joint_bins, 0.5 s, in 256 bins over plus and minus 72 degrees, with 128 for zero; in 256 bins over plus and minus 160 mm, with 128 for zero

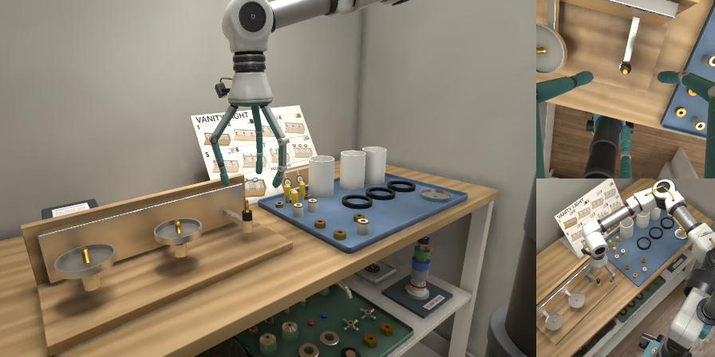R joints 88 36 -105 95 -94 74 -3, 496 -88 175, 1 0 -100, -44 -90 -1, 100, tips 0 -57 200, 49 28 200, -49 28 200. Torso joints 515. Base. Camera 36 350 369, 66 -69 -30, -73 -68 -3

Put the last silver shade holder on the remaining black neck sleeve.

130 159 123 143 125 125 104 146 128 128 128 128 128 128 128 128 128 128 128 128 128
